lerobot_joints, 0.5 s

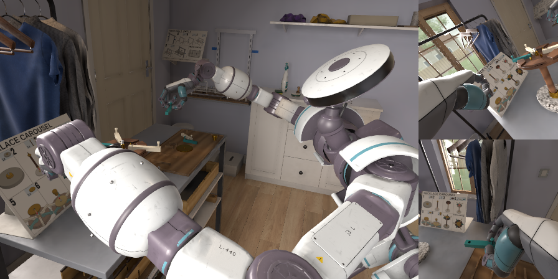R joints 79 81 -19 107 89 -67 47, 715 -473 1070, 15 50 -85, 96 -26 2, 0, tips 25 44 132, 29 72 135, 9 56 78. L joints 124 50 -70 85 98 -53 -13, 912 201 1064, 24 -23 -94, -66 67 -33, 0, tips 45 -96 117, 40 -136 150, 7 -49 81. Torso joints 289. Base. Camera 538 865 1469, 0 -93 -37, -100 -1 4
{"right_j1.pos": 78.7, "right_j2.pos": 81.2, "right_j3.pos": -18.7, "right_j4.pos": 106.6, "right_j5.pos": 88.9, "right_j6.pos": -67.4, "right_j7.pos": 47.2, "right_grip.pos": 0, "right_thumb_x.pos": 24.5, "right_thumb_y.pos": 43.7, "right_thumb_z.pos": 132.3, "right_index_x.pos": 29.0, "right_index_y.pos": 72.4, "right_index_z.pos": 135.0, "right_middle_x.pos": 8.6, "right_middle_y.pos": 56.3, "right_middle_z.pos": 78.5, "left_j1.pos": 124.0, "left_j2.pos": 49.7, "left_j3.pos": -70.2, "left_j4.pos": 85.1, "left_j5.pos": 98.2, "left_j6.pos": -52.9, "left_j7.pos": -12.9, "left_grip.pos": 0, "left_thumb_x.pos": 44.7, "left_thumb_y.pos": -96.2, "left_thumb_z.pos": 117.1, "left_index_x.pos": 40.3, "left_index_y.pos": -136.2, "left_index_z.pos": 149.6, "left_middle_x.pos": 7.4, "left_middle_y.pos": -49.5, "left_middle_z.pos": 80.7, "t1.pos": 289.0, "forward.pos": 0.0, "left.pos": 0.0, "turn_left.pos": 0.0}

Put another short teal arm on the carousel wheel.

{"right_j1.pos": 97.5, "right_j2.pos": 63.1, "right_j3.pos": -27.0, "right_j4.pos": 112.0, "right_j5.pos": 67.9, "right_j6.pos": -86.7, "right_j7.pos": 68.1, "right_grip.pos": 0, "right_thumb_x.pos": 26.9, "right_thumb_y.pos": 55.6, "right_thumb_z.pos": 127.1, "right_index_x.pos": 29.9, "right_index_y.pos": 60.5, "right_index_z.pos": 128.4, "right_middle_x.pos": 8.7, "right_middle_y.pos": 55.8, "right_middle_z.pos": 78.9, "left_j1.pos": 124.0, "left_j2.pos": 49.8, "left_j3.pos": -70.2, "left_j4.pos": 85.1, "left_j5.pos": 98.2, "left_j6.pos": -52.8, "left_j7.pos": -12.9, "left_grip.pos": 0, "left_thumb_x.pos": 44.6, "left_thumb_y.pos": -95.9, "left_thumb_z.pos": 116.9, "left_index_x.pos": 40.2, "left_index_y.pos": -136.4, "left_index_z.pos": 149.5, "left_middle_x.pos": 7.4, "left_middle_y.pos": -49.5, "left_middle_z.pos": 80.6, "t1.pos": 289.3, "forward.pos": 0.0, "left.pos": 0.0, "turn_left.pos": 0.0}
